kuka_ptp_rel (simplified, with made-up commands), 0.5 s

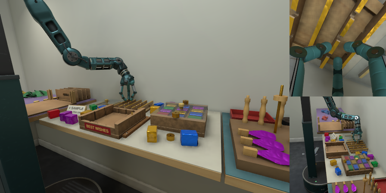R joints 32 18 71 -36 -70 -114, 418 -283 64, 0 0 -100, 2 100 0, 27, tips 0 -22 152, 19 11 152, -19 11 152. Torso joints 811. Base. Camera -318 -777 261, 87 44 -21, 44 -90 -4

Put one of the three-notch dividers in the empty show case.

PTP_REL {A1 0.02, A2 0.85, A3 -5.69, A4 -1.17, A5 3.91, A6 3.10}
GRIP(13.4)
SET_thumb({thumb_x 0.0, thumb_y 5.3, thumb_z -0.2})
SET_index({index_x -4.6, index_y -2.6, index_z -0.2})
SET_middle({middle_x 4.6, middle_y -2.6, middle_z -0.2})
